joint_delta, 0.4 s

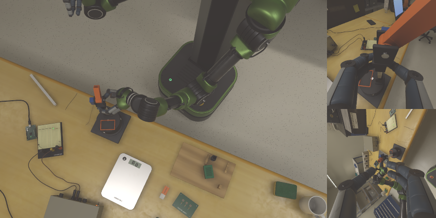R joints 44 61 128 -101 92 8, 501 -332 1256, 62 44 -65, -54 -37 -76, 25, tips 0 -22 145, 12 21 147, -12 21 147. L joints -15 37 100 64 -96 67, 667 -109 996, 61 -64 -47, -73 -68 -1, 16, tips 0 16 144, 12 -17 146, -12 -17 146. Torso joints 414. Base. Camera 781 318 2130, -22 -18 -96, -63 78 0

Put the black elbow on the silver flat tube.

R500500500499500499501t500500500i500500500m500500500 L500495500499502495485t500475488i500527487m500528486 B500500500
